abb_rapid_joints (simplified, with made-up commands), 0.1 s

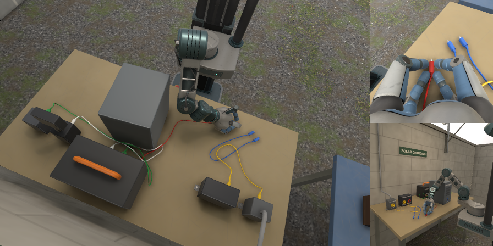R joints 23 -36 40 116 -55 24 56, 437 251 23, -32 70 -64, 83 -11 -54, 21, tips 0 -22 157, 22 0 157, 0 18 155, -17 0 156. Torso joints 539. Base. Camera 937 54 922, -43 -4 -90, -27 96 9
MoveAbsJ [22.9,-35.8,40.1,116.4,-55.3,23.7,56.4], v10, fine, tool0;
g_MoveTo 20.8;
Set_thumb [0.0,-21.9,157.0];
Set_index [22.0,0.0,157.3];
Set_middle [0.0,17.9,155.4];
Set_ring [-17.3,0.0,155.6];
Set_torso [539.1];
Set_base [0.0,0.0,0.0];

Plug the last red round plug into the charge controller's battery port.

MoveAbsJ [22.7,-35.6,40.8,116.0,-55.0,23.5,56.3], v40, fine, tool0;
g_MoveTo 17.3;
Set_thumb [0.0,-18.0,158.0];
Set_index [17.1,0.0,157.3];
Set_middle [0.0,19.4,157.5];
Set_ring [-18.6,0.0,157.7];
